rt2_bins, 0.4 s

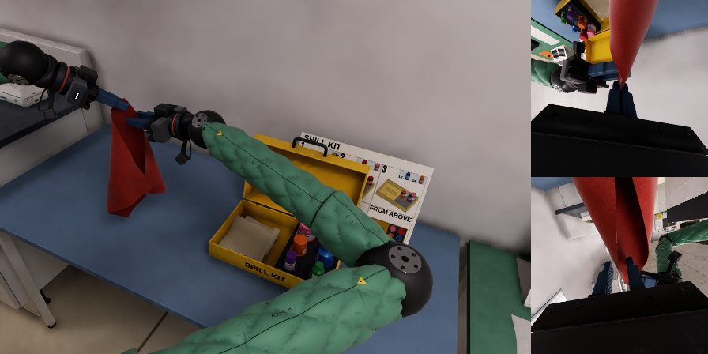R 703 91 1175, 0 99 -14, -100 0 0, 24. L 686 112 1215, 61 -56 -56, 68 74 0, 2. Base. Camera 84 -507 1634, 74 29 -61, 41 -91 6

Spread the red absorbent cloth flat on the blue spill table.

0 128 128 83 128 128 128 217 128 128 128 128 128 128 255 128 128 128
